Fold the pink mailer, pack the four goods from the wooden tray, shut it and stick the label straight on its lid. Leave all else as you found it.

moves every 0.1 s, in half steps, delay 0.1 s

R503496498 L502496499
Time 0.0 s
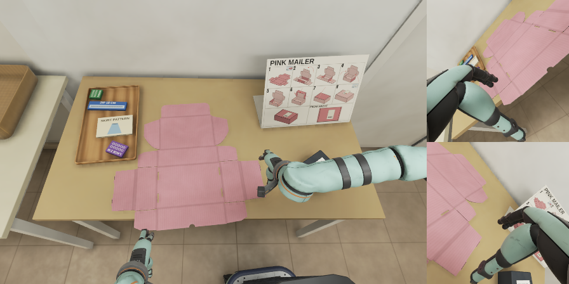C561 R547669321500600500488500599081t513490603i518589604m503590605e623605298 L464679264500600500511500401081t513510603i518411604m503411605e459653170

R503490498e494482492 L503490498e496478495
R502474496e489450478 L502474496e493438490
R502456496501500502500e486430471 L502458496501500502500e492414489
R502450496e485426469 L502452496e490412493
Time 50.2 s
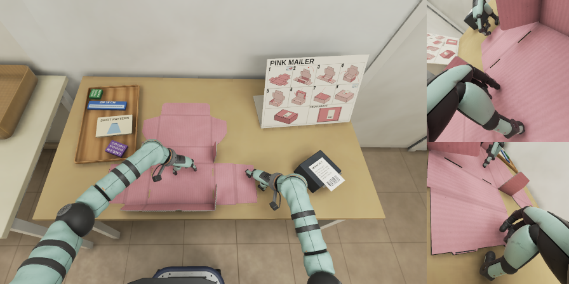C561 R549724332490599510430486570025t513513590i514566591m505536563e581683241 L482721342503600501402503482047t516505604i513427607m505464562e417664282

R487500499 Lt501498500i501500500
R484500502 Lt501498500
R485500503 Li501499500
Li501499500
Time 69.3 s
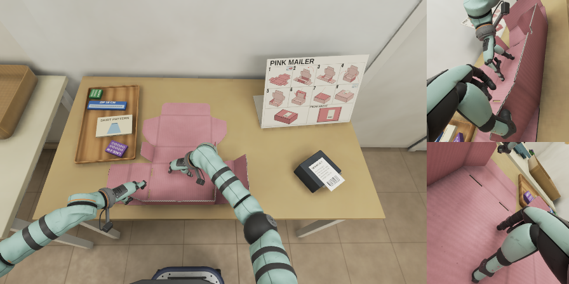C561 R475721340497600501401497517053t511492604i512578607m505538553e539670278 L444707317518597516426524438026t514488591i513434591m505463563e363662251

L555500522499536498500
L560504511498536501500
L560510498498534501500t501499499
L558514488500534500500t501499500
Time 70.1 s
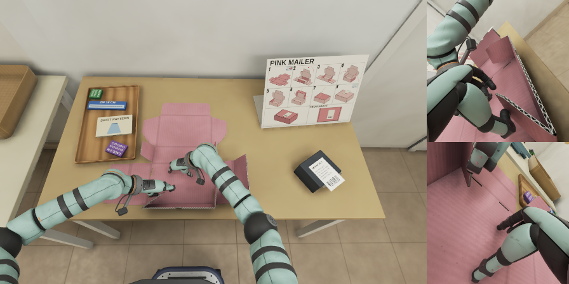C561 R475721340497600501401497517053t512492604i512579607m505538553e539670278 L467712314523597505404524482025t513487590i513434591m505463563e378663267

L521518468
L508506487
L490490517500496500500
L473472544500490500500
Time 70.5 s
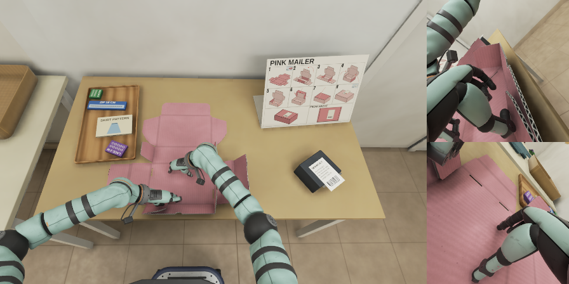C561 R475721340497600501401497517053t512492604i512579607m505538553e539670279 L470715309524597504404524485025t513487590i513434591m505463563e378665266

L459468549500480500500
Ri500496501 L454474538499472498500
L449476529500468500500
L448478520500466500500t499500500
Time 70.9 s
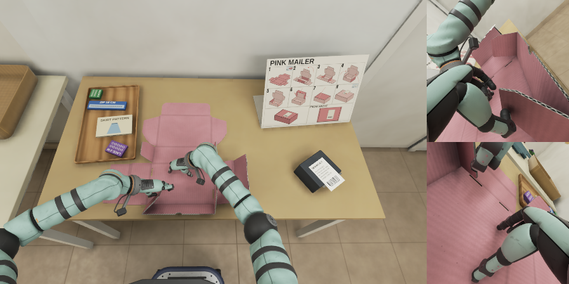C561 R475721340497600501401497517053t512492604i512579607m505538553e539670278 L460709318523597508408524469025t514487590i513434591m505463563e372660264

L453466509500470500500
L460450502500476500500
L458442510500484500500
L452444522500492500500
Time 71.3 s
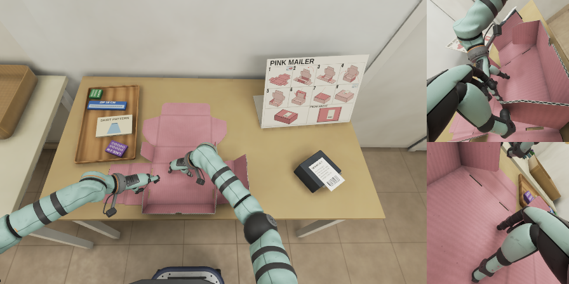C561 R475721340497600501401497517053t512492604i512579607m505538553e539670279 L450700320521597512416524451025t513487590i513434591m505463563e364653260

L451460545500492500500
L454480570500490500500
L470492588503486498500
L489504597504480495500
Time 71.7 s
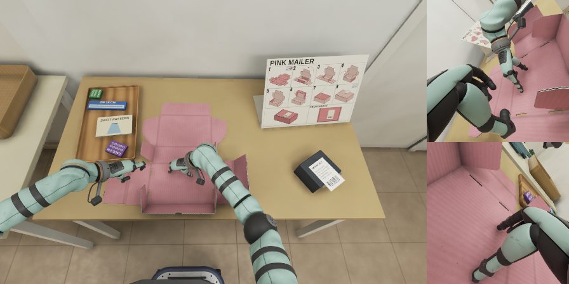C561 R475721340497600501401497517053t512492604i512579607m505538553e539670279 L439693332521597514420525445025t513487590i513434591m505463563e364649262

L500510599504478495500
L503514599505476496500
L502526595505482496500
L503542589504490499500
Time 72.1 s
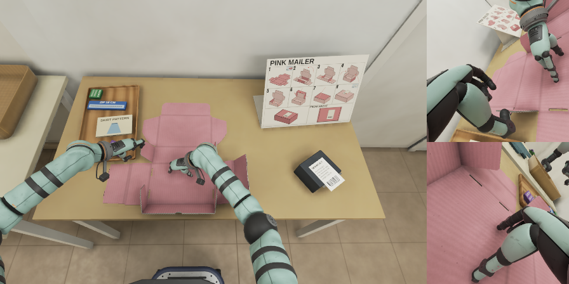C561 R475721340497600501401497517053t512492604i512579607m505538553e539670278 L439696354522596520431529434025t513487590i513434591m505463563e375653272

L504536561
L503516525
hold
hold
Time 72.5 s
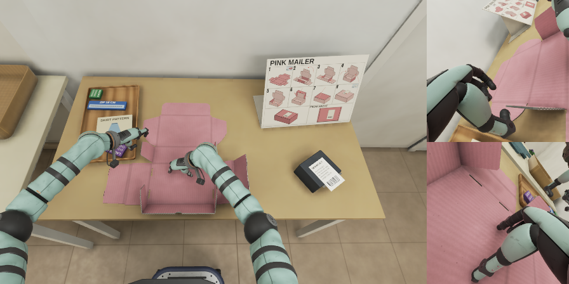C561 R475721340497600501401497517053t512492604i512579607m505538553e539670278 L439701365521595522433531432025t513487590i513434591m505463563e383656276

hold
hold
hold
L503502500
hold
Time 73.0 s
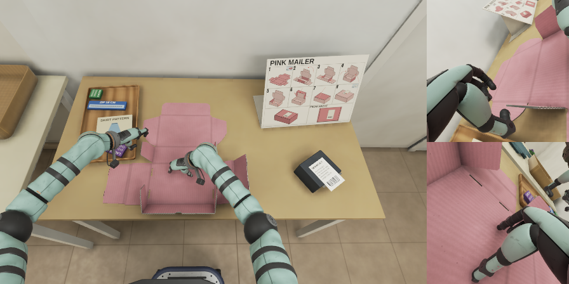C561 R475721340497600501401497517053t512492604i512579607m505538553e539670278 L439701364521595522433531433025t513487590i513434591m505463563e383656276

L500500500
hold
hold
L506514501497500502500
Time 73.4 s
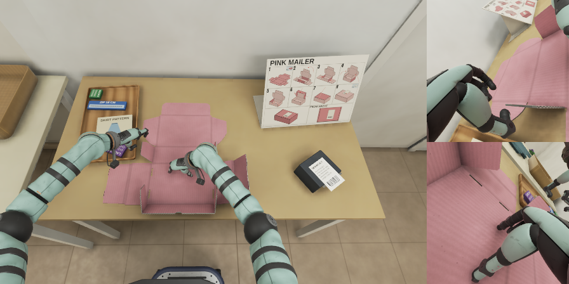C561 R475721340497600501401497517053t512492604i512579607m505538553e539670278 L439702364521595522433531432025t513487590i513434591m505463563e383656275

L510532503494500505500
L512536503493500507500
L514532502495500506500
L528516502495500506500
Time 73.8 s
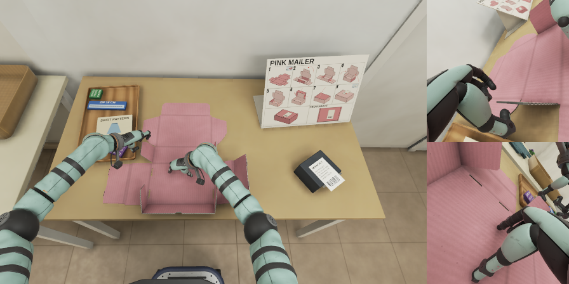C561 R475721340497600501401497517053t512492604i512579607m505538553e539670278 L440708365518597518432525431025t513487590i513434591m505463563e388658277

L543498501
L550488501498500501500
L552488500500502500500
L552494500502504499500t501500500
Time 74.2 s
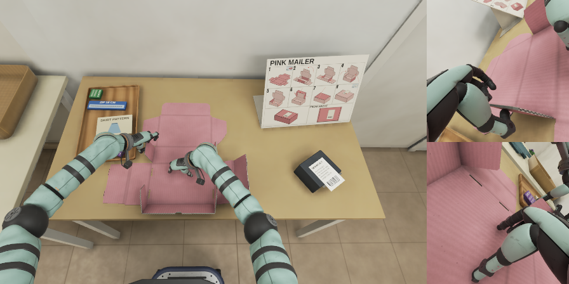C561 R475721340497600501401497517053t512492604i512579607m505538553e539670278 L449708365516597516431522431026t512487590i513434591m505463563e393657281

L552502500
L549510499502502496500
L547518500502502496500t501500500
L542528500502502499500
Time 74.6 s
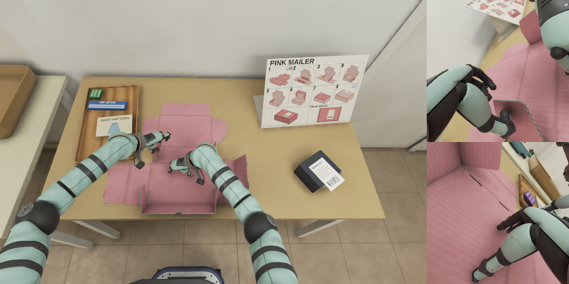C561 R475721340497600501401497517053t512492604i512579607m505538553e539670278 L460710365518597517430525433026t513487590i513434591m505463562e400659282

Rt501510502i501497500 L537534500502502499500
L530538501503502498500
L523538501503502498500
Rt501509502i500499500 L513526501
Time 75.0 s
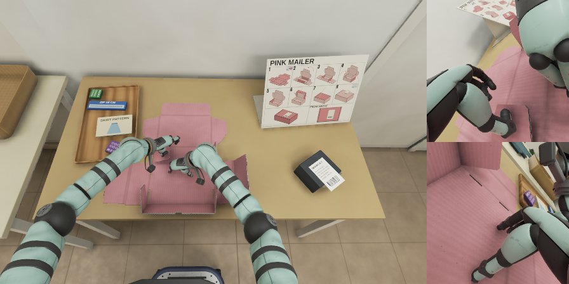C561 R475721340498600501401498517054t512491604i513578607m505538553e539670279 L468718365520596518429527435026t514487590i513434591m505463562e408663282

Rt501507502i500501500m500500501 L502504499502500499500
Rt501506502i500503500m500500502 L482468498507498493500
Rt501505501i500504499m500499503 L462442498512496486500t500501501
Rt501503501m500499504 L444440498516496484500
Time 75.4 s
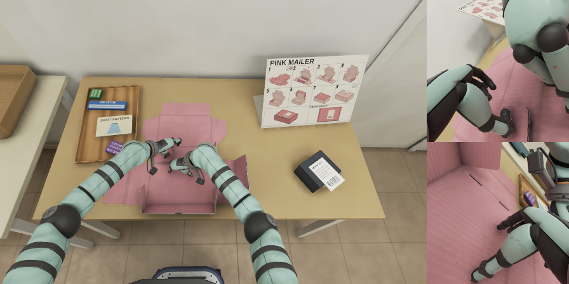C561 R475721340498600501401497517054t512492604i513580607m505537554e539670279 L466715365523595522431532435026t514487590i513434591m505463562e401664280

Rt501507502i500499500 L430452499517496483500
Rm500500501 L422472497517496483500
Rt501508502i500498500 L419486497516496484500t500499499
Rt501512503i501495501m500500498 L434476498509498489500
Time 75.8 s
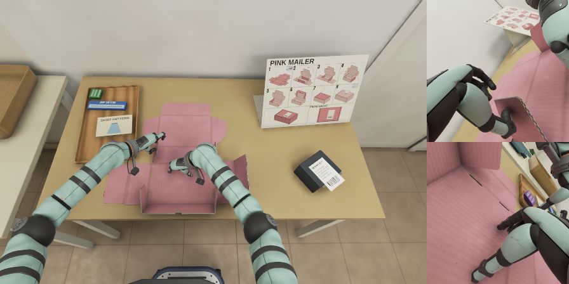C561 R475721340497600501401497517054t512492604i512579607m505537557e539670279 L451707365534588534438548438026t514488591i513434591m505463562e389668271

Rt501514503i501494501 L452460495504500495500
Rm500500498 L459450473e438474476
Ri500494501m500500498 L457450447e419468460
Rm500501498 L446476433e425482443
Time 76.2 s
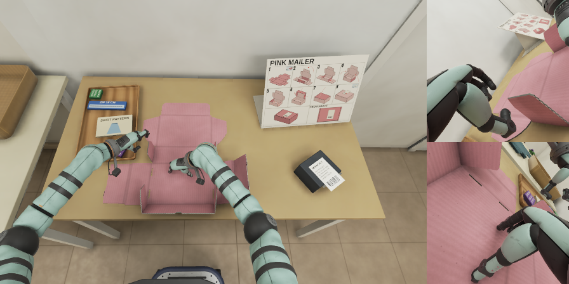C561 R475721340497600501401497517053t512492604i513578607m505537555e539670279 L439698360537585538440552440025t514487590i513434591m505463562e375664264

L437502430e438500431
Rt501512503i500496501m500501499 L431516431e451508425
L432520433e459510423
L436528438e469512426
